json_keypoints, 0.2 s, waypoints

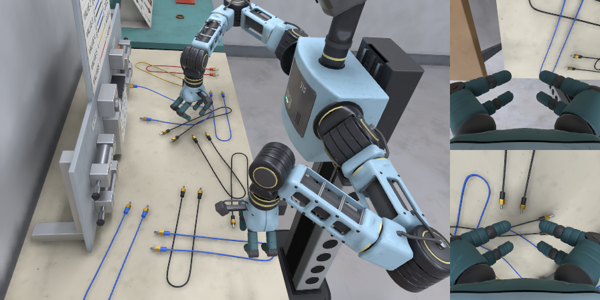R 384 -214 96, 0 -1 -100, 86 51 -1, 36, tips 19 -26 110, 19 26 110, -19 26 110, -19 -26 110. L 295 367 190, 0 0 -100, 0 -100 0, 36, tips 19 26 111, 19 -26 110, -19 -26 110, -19 26 110. Base. Camera 486 816 842, -17 -74 -65, -99 13 11
{"right": {"points": [384.3, -212.3, 216.4, 360.2, -228.1, 96.6, 408.0, -199.3, 96.2], "thumb": [18.6, -25.9, 110.2], "index": [18.6, 26.1, 110.4], "middle": [-18.6, 26.0, 110.3], "ring": [-18.6, -25.9, 110.1]}, "left": {"points": [295.4, 367.1, 310.3, 295.5, 339.6, 190.2, 295.4, 395.2, 190.3], "thumb": [18.6, 26.2, 110.6], "index": [18.6, -25.6, 109.9], "middle": [-18.6, -25.6, 109.9], "ring": [-18.6, 25.6, 109.8]}, "base": [0.0, 0.0, 0.000]}

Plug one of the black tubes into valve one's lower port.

{"right": {"points": [361.7, -163.7, 195.1, 335.1, -172.7, 75.2, 387.5, -154.7, 75.0], "thumb": [18.6, -26.5, 110.3], "index": [18.6, 26.4, 110.5], "middle": [-18.6, 26.6, 110.4], "ring": [-18.6, -26.8, 110.5]}, "left": {"points": [295.4, 367.6, 310.1, 295.4, 339.9, 190.1, 295.4, 395.7, 190.1], "thumb": [18.6, 26.1, 110.1], "index": [18.6, -26.1, 110.0], "middle": [-18.6, -26.1, 110.0], "ring": [-18.6, 26.2, 109.9]}, "base": [-0.1, 0.0, 0.000]}
